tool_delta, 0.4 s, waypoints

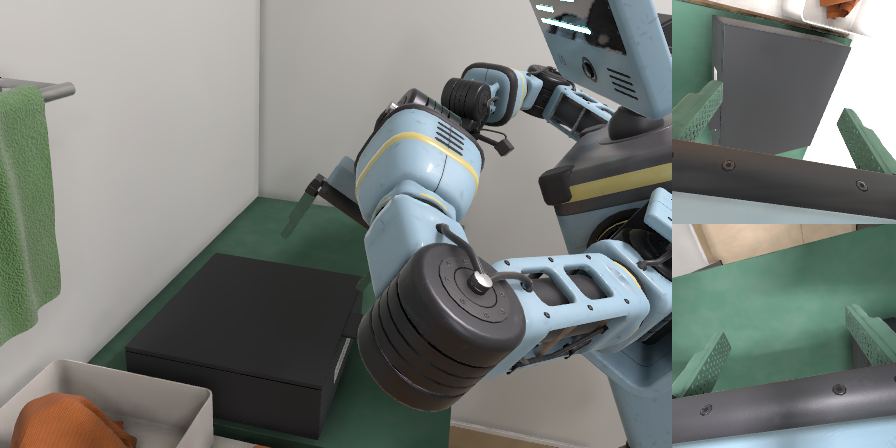R 249 415 1075, 0 100 0, -22 -1 -98, 110. L 9 347 694, -48 87 11, -85 -49 20, 110. Base. Camera 629, 2 40 92, 100 -6 0

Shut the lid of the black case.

R500500500 L537516487500500500500 B500500500
